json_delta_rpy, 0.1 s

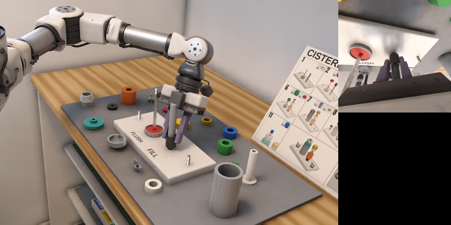R 660 -72 67, -38 -18 -91, 42 -91 0, 27. Base. Camera 161 -782 595, 50 73 -47, 84 -53 7

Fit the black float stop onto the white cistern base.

{"arm": {"position": {"x": 0.1, "y": -0.1, "z": -1.4}, "rotation": {"roll": 0.1, "pitch": 0.1, "yaw": 0.0}, "grip": 0.36}}
